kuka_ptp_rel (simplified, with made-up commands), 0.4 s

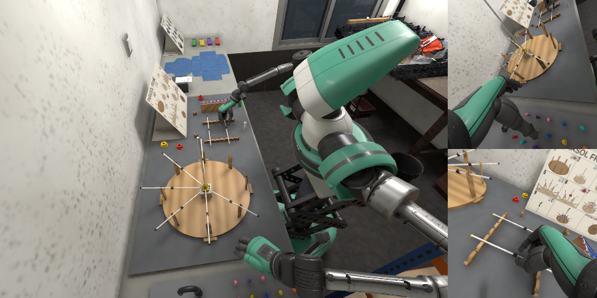R joints 93 120 -101 127 99 -34 3, 368 -404 53, 1 31 -95, 100 -1 0, 4, tips 15 33 125, 16 60 126, 7 43 74, -10 41 66, -21 39 60. L joints 66 113 -52 124 130 -58 -49, 379 349 177, 0 1 -100, -57 82 1, 96, tips 15 12 123, 21 -106 124, 4 -106 125, -12 -107 122, -28 -104 102. Torso joints 173. Base. Camera 494 516 826, -8 -68 -73, -99 14 -2

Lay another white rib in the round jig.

R: PTP_REL {A1 -0.56, A2 -0.97, A3 -0.28, A4 -0.22, A5 -0.81, A6 0.26, A7 0.62}
R: GRIP(4.3)
L: PTP_REL {A1 -0.02, A2 -0.03, A3 0.04, A4 0.00, A5 -0.04, A6 -0.01, A7 0.06}
